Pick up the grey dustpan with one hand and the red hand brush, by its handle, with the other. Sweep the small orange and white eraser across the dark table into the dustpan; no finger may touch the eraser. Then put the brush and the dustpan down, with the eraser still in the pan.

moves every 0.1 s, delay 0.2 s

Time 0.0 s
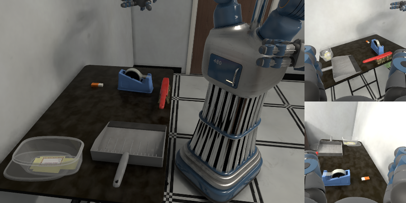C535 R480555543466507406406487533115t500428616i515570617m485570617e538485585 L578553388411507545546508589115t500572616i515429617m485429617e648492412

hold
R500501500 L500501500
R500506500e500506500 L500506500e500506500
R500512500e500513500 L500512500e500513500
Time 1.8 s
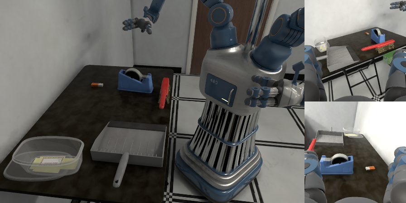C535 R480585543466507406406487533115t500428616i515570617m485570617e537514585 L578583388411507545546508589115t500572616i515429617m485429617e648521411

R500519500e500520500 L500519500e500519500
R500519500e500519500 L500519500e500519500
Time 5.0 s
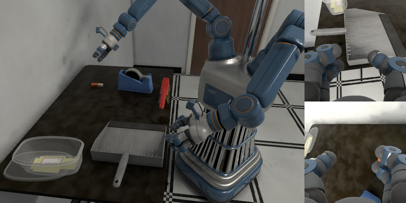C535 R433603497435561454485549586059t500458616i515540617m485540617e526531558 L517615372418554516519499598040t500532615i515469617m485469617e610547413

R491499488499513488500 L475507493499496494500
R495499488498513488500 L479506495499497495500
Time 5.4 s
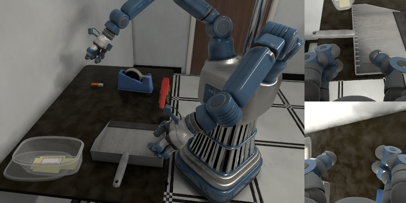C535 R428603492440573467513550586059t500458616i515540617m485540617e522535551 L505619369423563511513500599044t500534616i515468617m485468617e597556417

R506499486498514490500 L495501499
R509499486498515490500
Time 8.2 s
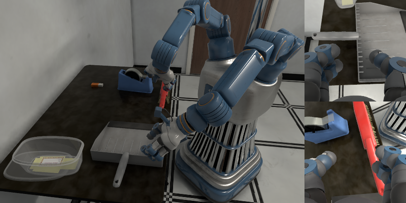C535 R509612451494578562584538461059t500458616i515540617m485540617e546551485 L501620368425566508511500599044t500534616i515468617m485468617e592562418

R506504498
hold
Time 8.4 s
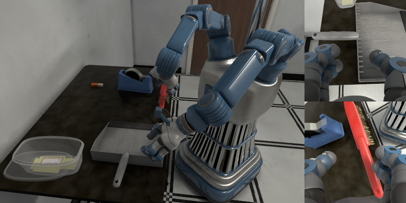C535 R513615449495575565579543456059t500458616i515540617m485540617e548555482 L501620368425566508511500599044t500534616i515468617m485468617e592562418

R501500500500500500500
hold
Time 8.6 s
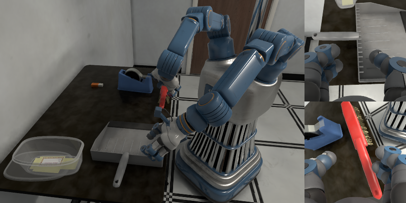C535 R514615449496575566578544455059t500458616i515540617m485540617e549556481 L501620368425566508511500599044t500534616i515468617m485468617e592562418

R500501501 L500501501
R500508501501500499500 L499509501
R499516500502500498500 L497519501
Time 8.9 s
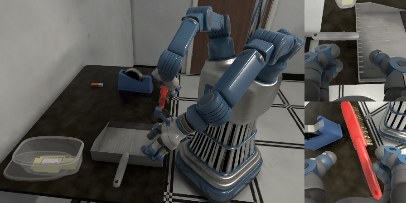C535 R514615449496575566578544455059t500458616i515540617m485540617e549557481 L501620368425566508511500599044t500534616i515468617m485468617e592562418

R499523500502499497500 L495528501
R499527501502499496500 L494532502
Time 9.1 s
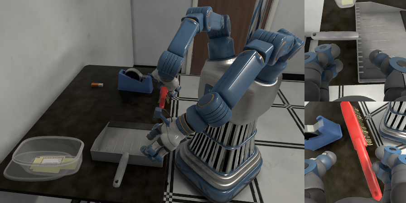C535 R514617449496575566578544456059t500458616i515540617m485540617e549558481 L501622368425566508511500599044t500534616i515468617m485468617e592563418

R499525501502499497500 L495527502
R499521501502500499500t500503500i500497500m500497500 L497521501
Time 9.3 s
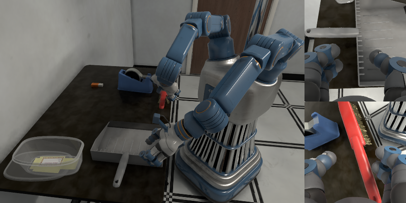C535 R514622449497573568580543457059t500458616i515540617m485540617e548562479 L500628368425566508511500599044t500534616i515468617m485468617e591568418

R499516501502500500500t500502500i500498500m500498500 L498516501
R498511501502500500500t500510498i500492499m500492499 L498512501
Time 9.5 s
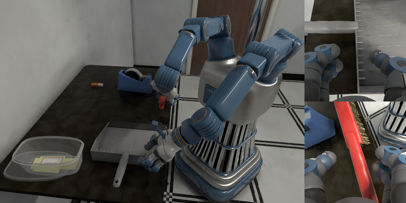C535 R513628449499572569581541458059t500458616i515540617m485540617e547568478 L499634369425566508511500599044t500534616i515468617m485468617e590573418

R499506501t500503500i500497500m500497500 L499506500
Rt500508498i500493499m500493499
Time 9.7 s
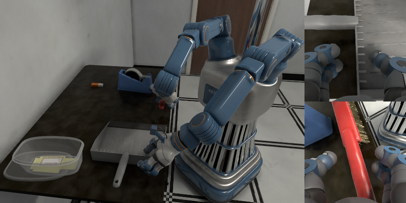C535 R513632449499571570581542459057t500460616i515539617m485539617e547572478 L498638369425566508511500599044t500534616i515468617m485468617e589577417

Rt500499501i500500501m500500501
Rt500501501i500499501m500499501 Lt500497500i500502501m500502501
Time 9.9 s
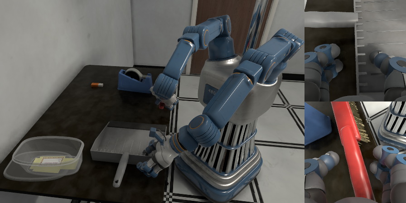C535 R513634449499570571581542459049t500464615i515536617m485536617e547575477 L498640369425566508511500599044t500534616i515468617m485468617e589579418

Rt500503501i500496501m500496501 Lt500494500i500504501m500504501
Ri500495500m500495500
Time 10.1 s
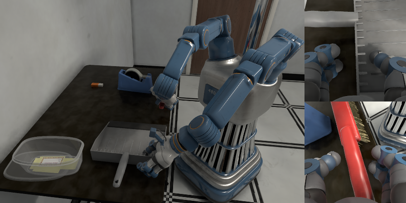C535 R513633449499570571581542459045t500466615i515534617m485534617e547574477 L498640369425566508511500599044t500534616i515468617m485468617e589579418

R500499500t500505500i500494500m500494500 Lt500494500i500505500m500505500
Rt500505500i500494500m500494500 Lt500494500i500506500m500506500
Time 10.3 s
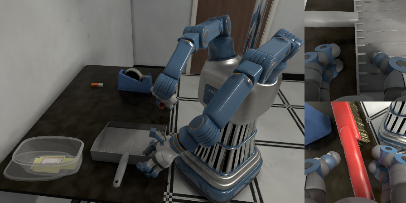C535 R513633449499570571581542459046t500465616i515534618m485534618e547574477 L498640369425566508511500599041t500532616i515468618m485468618e589579418

Rt500505500i500494500m500494500 Lt500494500i500506500m500506500
Rt500505500i500494500m500494500 Lt500494500i500506500m500506500
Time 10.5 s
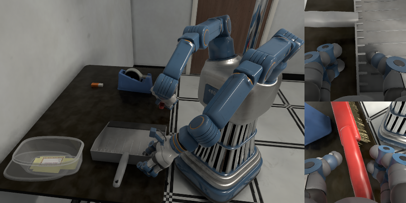C535 R513633449499571571581542459040t500468616i515531618m485531618e547574477 L498640369425566508511500599035t500528616i515471618m485471618e589579418

Rt500505500i500494500m500494500 Lt500494500i500506500m500506500
Rt500505500i500494500m500494500 Lt500494500i500506500m500506500
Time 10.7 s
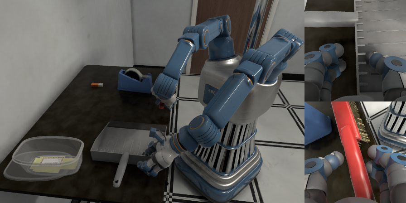C535 R513633449499571571581542459034t500471616i515528618m485528618e547574477 L498640369425566508511500599029t500525616i515474618m485474618e589579418

Rt500505500i500494500m500494500 Lt500494499i500506499m500506499
Rt500505500i500494499m500494499 Lt500494499i500507499m500507499
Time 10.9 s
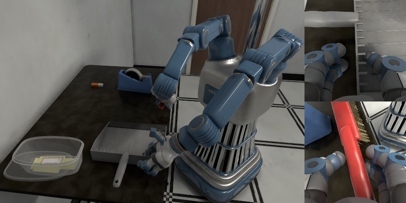C535 R513633449499570571581542459028t500474616i515525618m485525618e547575477 L498640369425566508511500599023t500522616i515477618m485477618e589579418

Rt500505500i500494499m500494499 Lt500494500i500506500m500506500
Rt500505500i500494500m500494500 Lt500495500i500505500m500505500
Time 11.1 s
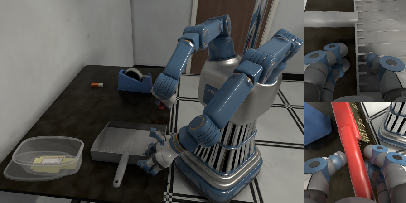C535 R513633449499570571581542459023t500476616i515522618m485522618e547575477 L498640369425566508511500599016t500519616i515480618m485480618e589579418

Rt500501499i500499499m500499499 Li500507502m500507502
Rt500509495i500493496m500494496 Lt500501500i500507502m500507502
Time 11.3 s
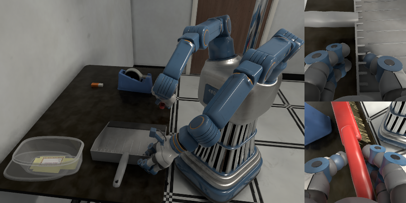C535 R513633449499570571581542459018t500478616i515519618m485519618e547575477 L498640369425566508511500599010t500516616i515483618m485483618e589579418

Rt500517489i500487492m500487492 Li500508501m500508501
Rt500521485i500483489m500484490
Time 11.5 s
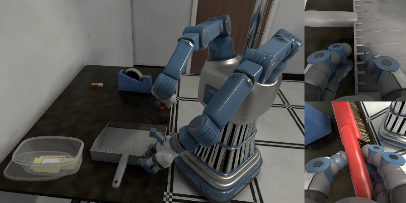C535 R513633449499570571581542459017t500479617i515518618m485518618e547575477 L498640369425566508511500599005t500513616i515486619m485486619e589579418

Lt500496498i500504497m500504497
Rt500519487i499483489m501489494 Lt500489494i500508495m500508495
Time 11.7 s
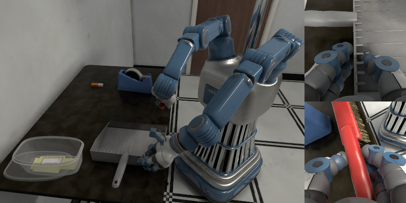C535 R513633449499570571581542459013t500480615i515517617m484516616e547575477 L498640369425566508511500599003t500514616i515488621m485488621e589579418

Rm502491496 Lt500481487i500514490m500514490
Rm502492496 Lt500479484i500517487m500517487
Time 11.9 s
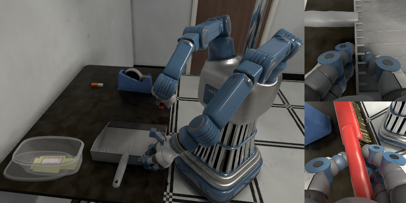C535 R513633449499570571581542459010t500481615i516517616m484512614e547575477 L498640369425566508511500599001t500515616i515491620m485491620e589579417

Lt500481485
hold
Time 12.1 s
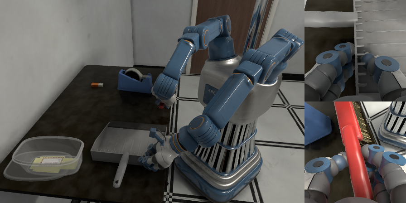C535 R513633449499570571581542459010t500481615i516517616m484512614e547575477 L498640369425566508511500599000t500512615i515492619m485492619e589579418

hold
R501499500 L501497501
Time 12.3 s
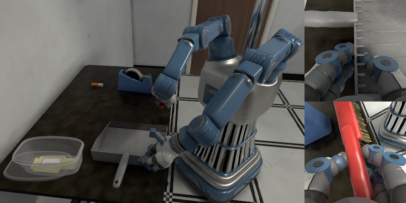C535 R513633449499570571581542459010t500481615i516517616m484512614e547575477 L498640369425566508511500599000t500511615i515492618m485492619e589579418

hold
hold
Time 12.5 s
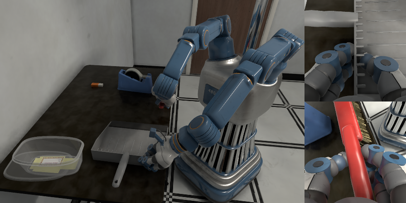C535 R513633449499570571581542459010t500481615i516517616m484512614e547575477 L498640369425566508511500599000t500511614i515492618m485491619e589579418

R500499500
hold
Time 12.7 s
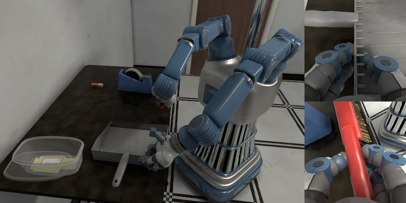C535 R513633449499570571581542459010t500481615i516517616m484512614e547575477 L498640369425566508511500599000t500511614i515492618m485491619e589578418

R500495504500499500500 L500496500
R501488510501498500500t500519487i497483489m503492496 L501491500
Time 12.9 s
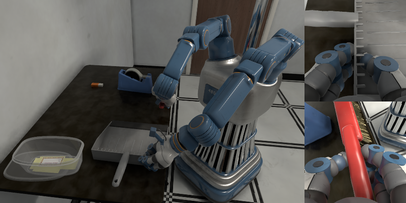C535 R513633449499570571581542459010t500481615i516517616m484512614e547575477 L498640369425566508511500599000t500511614i515492618m485491619e589578418

R503479518502497501500e496460512 L501483501
R504470527504496502500i498482489m502494497 L501476501
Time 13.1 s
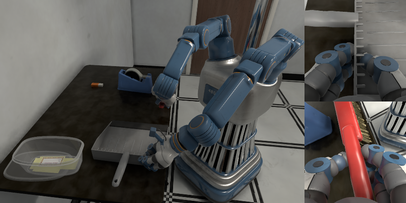C535 R513633450499570571581542460010t500482615i516517616m484512614e547573478 L498639369425566508511500599000t500511614i515492618m485491619e589578418

R504463533505495502500 L501469501
R504461535506495502500i498480487m501497498 L501465502501499501500
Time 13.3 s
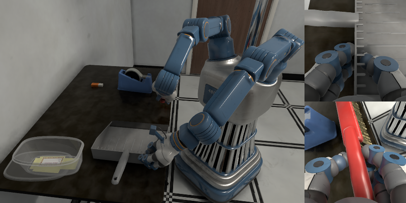C535 R513629454497569573582543462009t500482614i516518617m485510614e546564480 L498636369425566508511500599000t500511614i515492618m485491619e589575418

R504461535506495502500 L501466505501496501500e501466509
R503460535506494501500 L502471510501492500500e502457514
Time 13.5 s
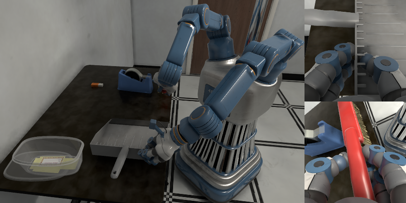C535 R514621461493566575582546467008t500483614i515518617m485510613e546552485 L498630369425566508511501599000t500511614i515492618m485491619e590571418

R499462532506491501500 L503478514500489500500e506456514
R493466526505487500500 L503486515500488500500
